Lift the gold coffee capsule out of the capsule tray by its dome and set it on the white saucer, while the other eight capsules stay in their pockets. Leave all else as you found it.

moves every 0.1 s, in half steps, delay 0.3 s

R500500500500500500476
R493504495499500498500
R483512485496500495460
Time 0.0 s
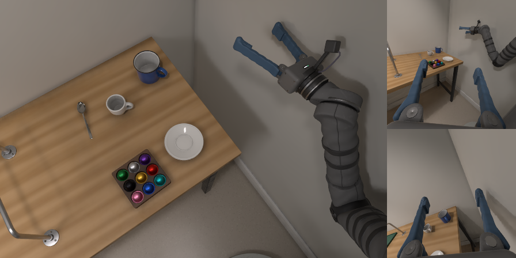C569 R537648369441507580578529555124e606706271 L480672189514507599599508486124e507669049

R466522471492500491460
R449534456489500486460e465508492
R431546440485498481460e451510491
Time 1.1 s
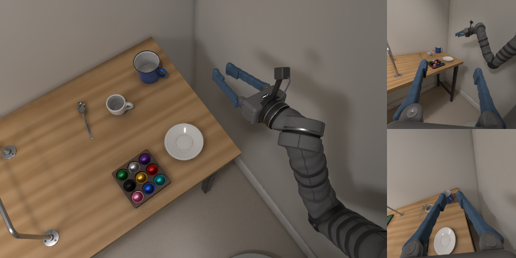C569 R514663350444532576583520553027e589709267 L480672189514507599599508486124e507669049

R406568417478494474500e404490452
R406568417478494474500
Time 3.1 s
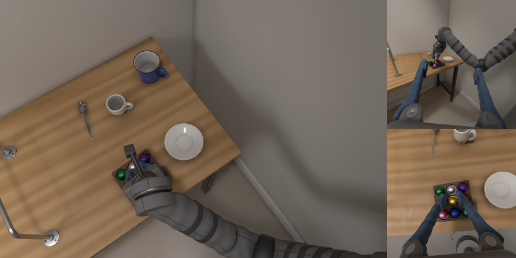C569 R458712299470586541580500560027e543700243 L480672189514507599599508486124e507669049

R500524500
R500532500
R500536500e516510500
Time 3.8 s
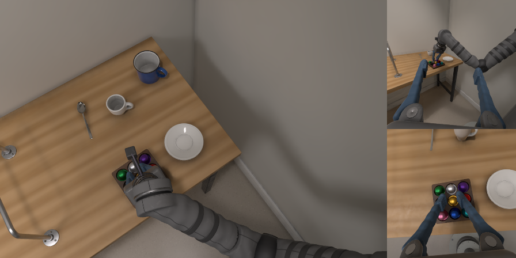C569 R458717299469586541580500560027e545701243 L480672189514507599599508486124e507669049

R500518500
R500514500
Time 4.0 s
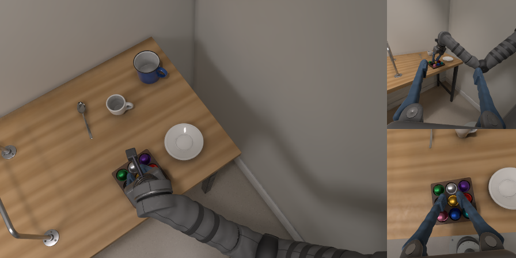C569 R458719299469586541580500560027e546702243 L480672189514507599599508486124e507669049

hold
hold
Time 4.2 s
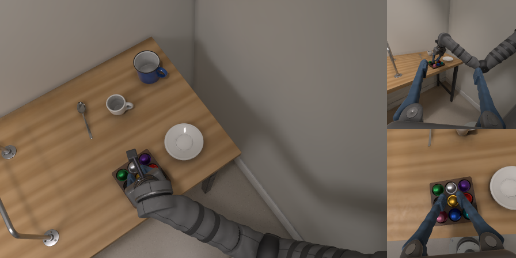C569 R458721299469586541580500560027e547703244 L480672189514507599599508486124e507669049

hold
R500502500500500500494
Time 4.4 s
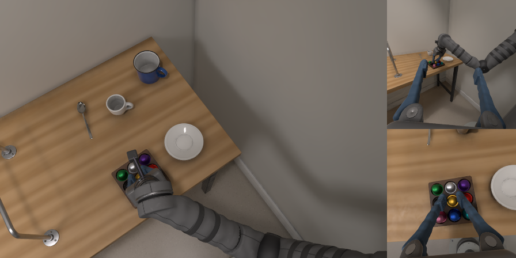C569 R458722299469586541580500560027e547703244 L480672189514507599599508486124e507669049

hold
hold
R500500500
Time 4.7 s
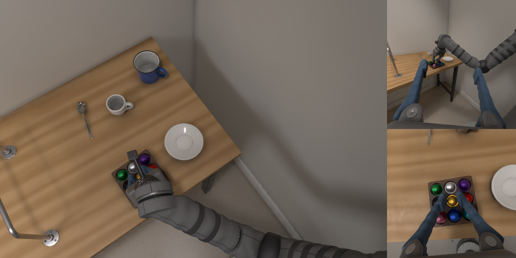C569 R458723299469586541580500561027e548703244 L480672189514507599599508486124e507669049

hold
hold
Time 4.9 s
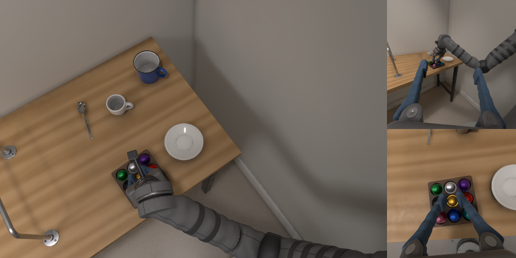C569 R458723299469586541580500560026e548703244 L480672189514507599599508486124e507669049

R500500500500500500496
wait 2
R500492500
R500482500
R500466500
R501452502
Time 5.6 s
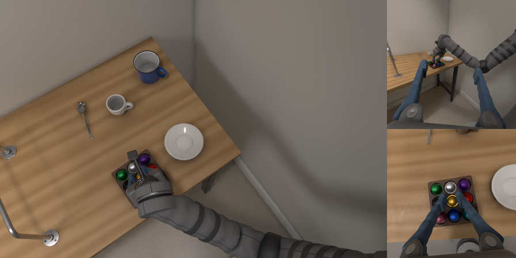C569 R458723299469586541580500561024e548703244 L480672189514507599599508486124e507669049

R513440513500498500500
R529434526499496498500
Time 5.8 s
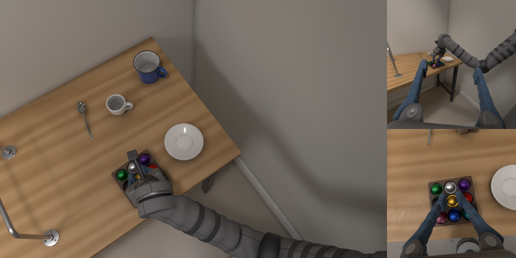C569 R458723299469586541580500561024e547703244 L480672189514507599599508486124e507669049

R551442546499496498500
R572456563499494498500
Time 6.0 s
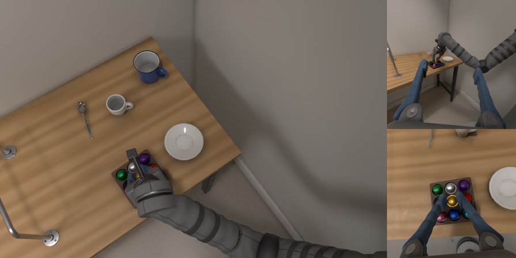C569 R458719299469586541580500561024e546702243 L480672189514507599599508486124e507669049

R585476575500494500500
R591492580500494500500
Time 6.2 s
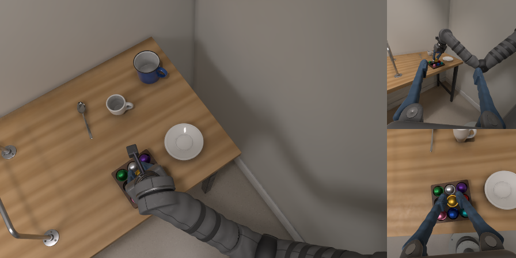C569 R460713301469586540579500561024e544701243 L480672189514507599599508486124e507669049

R591508580502494499500
R589518580502494499500
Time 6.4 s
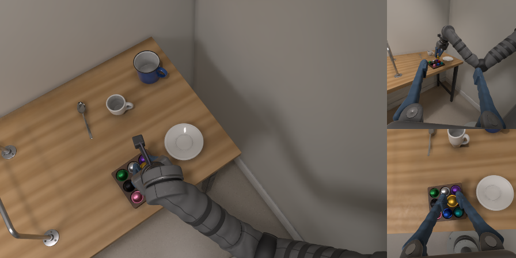C569 R465709305468586539578500563024e544701244 L480672189514507599599508486124e507669049

R581530571502494499500e560522536
R567536559500494500500
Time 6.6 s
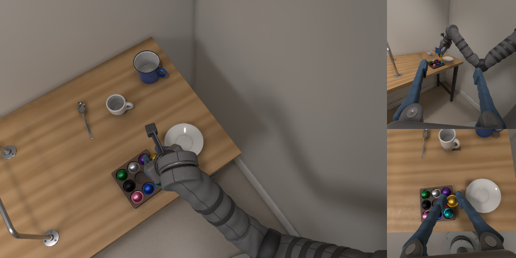C569 R472708312467586538577501564024e547702247 L480672189514507599599508486124e507669049

R550540542
R535538531500496500500
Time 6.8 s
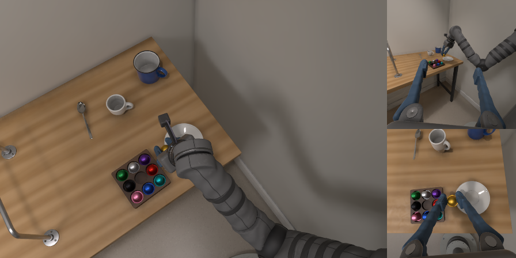C569 R479709318467586538576500565024e552704251 L480672189514507599599508486124e507669049

R521530519
R513522513
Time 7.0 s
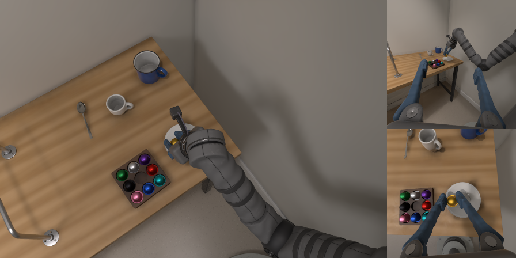C569 R485712323466586538574500567024e557706254 L480672189514507599599508486124e507669049

hold
hold
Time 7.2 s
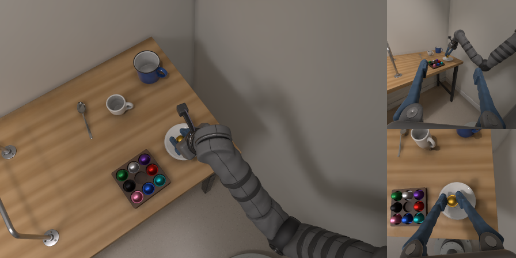C569 R489715326466586537574500568024e561707255 L480672189514507599599508486124e507669049

hold
hold
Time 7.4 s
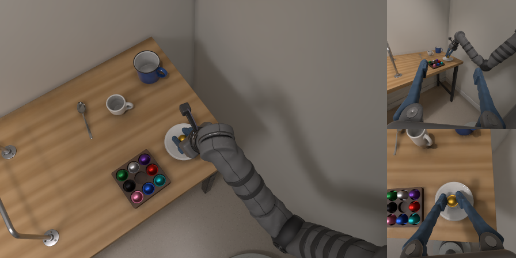C569 R490717328466586537573500568024e563707256 L480672189514507599599508486124e507669049

R502512499
R500522497
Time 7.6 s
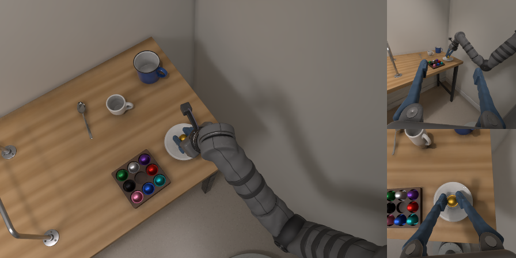C569 R490718328466586537573500568024e564708257 L480672189514507599599508486124e507669049

R499526498
R500522500
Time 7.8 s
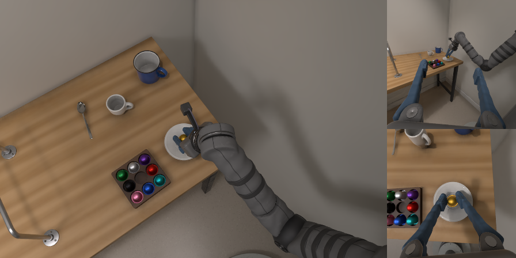C569 R490718328466586537573500568024e564708257 L480672189514507599599508486124e507669049

R500516500
R500510500
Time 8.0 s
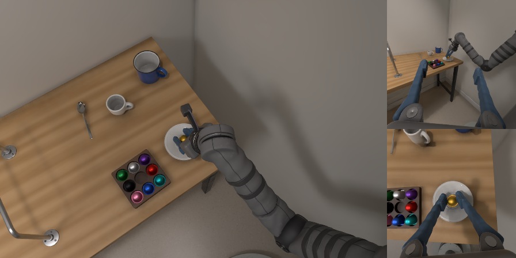C569 R490719328466586537573500568024e565708257 L480672189514507599599508486124e507669049

R500506500
hold
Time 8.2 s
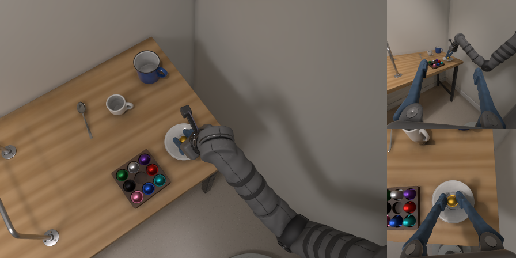C569 R490722328466586537573500568024e566708257 L480672189514507599599508486124e507669049

hold
R500502500500500500518
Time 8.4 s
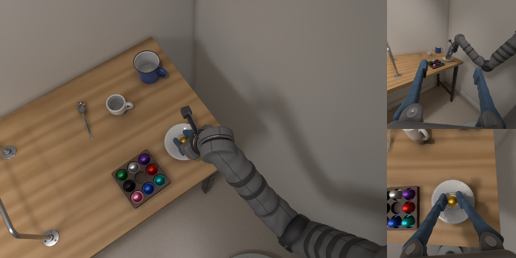C569 R490722328466586537573500568024e567709257 L480672189514507599599508486124e507669049

hold
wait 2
R500498500500500500518
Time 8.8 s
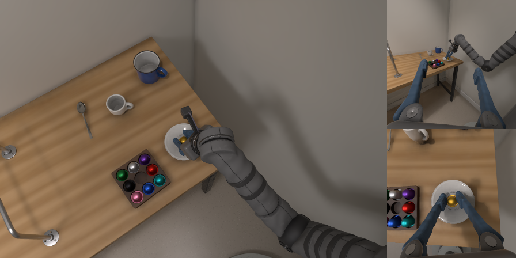C569 R490723328465586537573500568024e567709257 L480672189514507599599508486124e507669049

R500490500
R502480499501500502500
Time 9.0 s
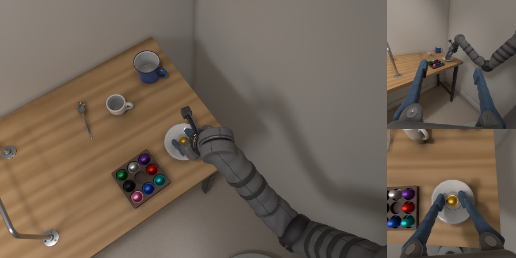C569 R490723328466586537573500568042e568709257 L480672189514507599599508486124e507669049

R503458495
R510436490503500503500e469494484
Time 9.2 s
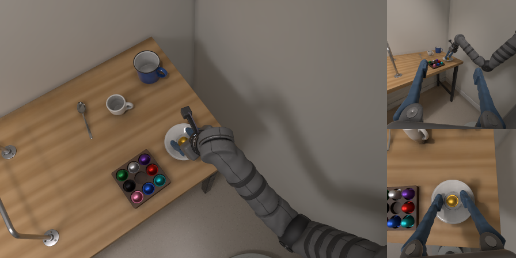C569 R490723328466586537573500568058e568709257 L480672189514507599599508486124e507669049

R518410480504500505500e454492473
R527394470507500505500e444488463
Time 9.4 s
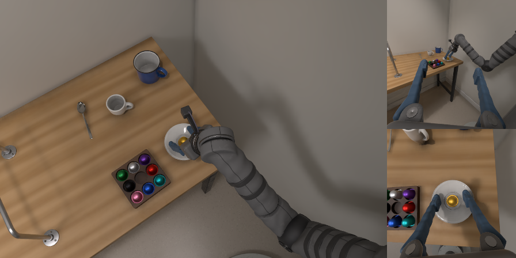C569 R490722328465586537573500568060e567709257 L480672189514507599599508486124e507669049

R535394464507500505500
R535404464505500503500
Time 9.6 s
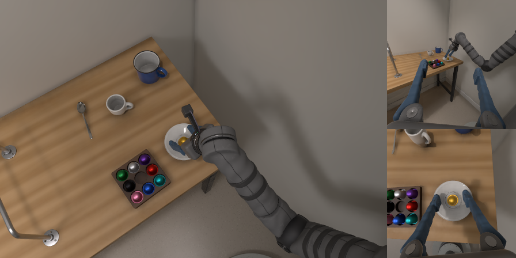C569 R491717327465586538573500568060e565708256 L480672189514507599599508486124e507669049

R530426468504500502500
R522448477
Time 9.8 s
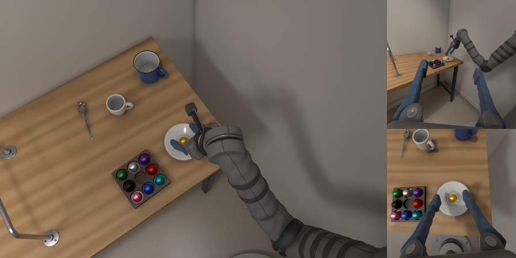C569 R492711326463585539573500568060e561708253 L480672189514507599599508486124e507669049

R514470486
hold
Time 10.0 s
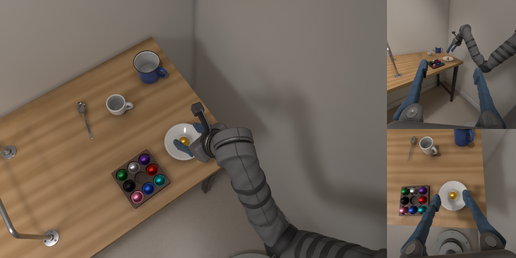C569 R495702323462583540573500568060e557707250 L480672189514507599599508486124e507669049

R503496497500500500500
hold
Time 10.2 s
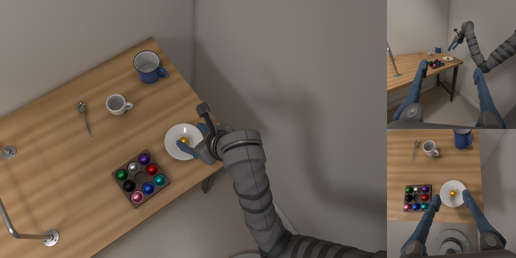C569 R497696320461582541573500569060e553705247 L480672189514507599599508486124e507669049

hold
hold
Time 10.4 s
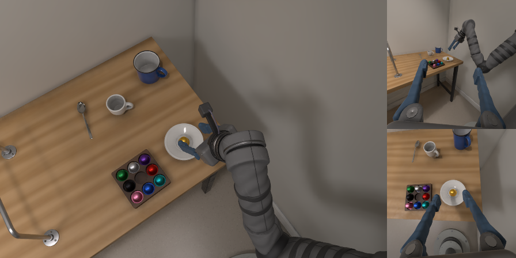C569 R499694319461582542573500568060e551705246 L480672189514507599599508486124e507669049

hold
hold
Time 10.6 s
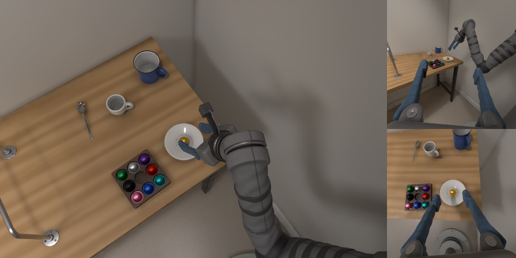C569 R499694319461582542573500568060e551705246 L480672189514507599599508486124e507669049

hold
hold
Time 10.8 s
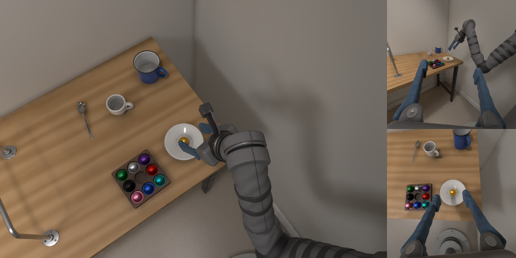C569 R499694319461582542573500569060e551705246 L480672189514507599599508486124e507669049

hold
hold
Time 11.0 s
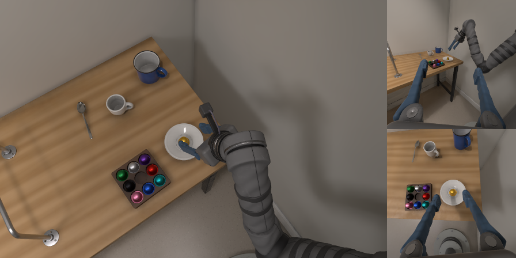C569 R499694319461582542573500569060e551705246 L480672189514507599599508486124e507669049

hold
hold
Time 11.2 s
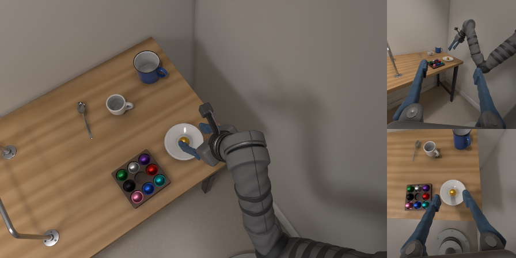C569 R499694319461582542573500569060e551705246 L480672189514507599599508486124e507669049

hold
hold
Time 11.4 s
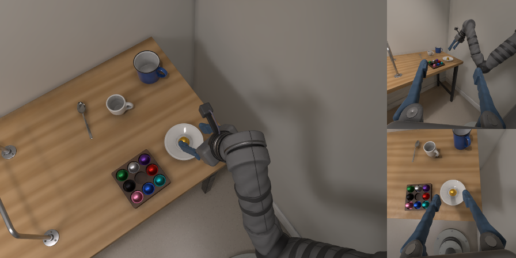C569 R499694319461582542573500569060e551705246 L480672189514507599599508486124e507669049

done
